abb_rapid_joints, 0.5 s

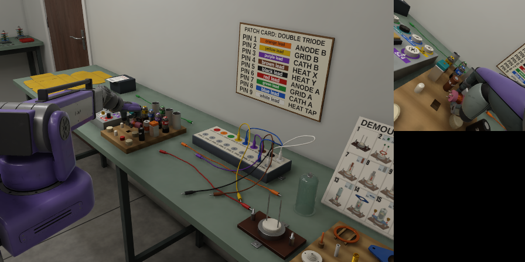R joints -37 77 95 -47 -46 67, 657 336 69, 24 -3 -97, 96 -10 24, 6, tips 16 27 122, 16 65 123, 7 32 71, -8 28 65, -17 31 57. Torso joints 714. Base. Camera -275 -760 708, 70 57 -43, 63 -78 1
MoveAbsJ [-36.8,77.2,94.8,-47.3,-45.8,67.2], vmax, fine, tool0;
g_MoveTo 6.4;
Set_thumb [15.5,27.3,121.6];
Set_index [15.9,65.4,122.7];
Set_middle [6.6,32.0,71.0];
Set_ring [-7.8,28.0,64.8];
Set_little [-17.1,31.3,56.8];
Set_torso [714.1];
Set_base [0.0,0.0,0.0];

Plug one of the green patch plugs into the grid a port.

MoveAbsJ [-37.4,80.9,81.9,-45.2,-48.8,64.2], vmax, fine, tool0;
g_MoveTo 0.0;
Set_thumb [16.3,35.9,119.2];
Set_index [17.2,55.1,120.7];
Set_middle [6.5,31.7,71.3];
Set_ring [-8.0,28.2,64.2];
Set_little [-16.7,31.4,57.4];
Set_base [-0.1,-0.1,0.0];
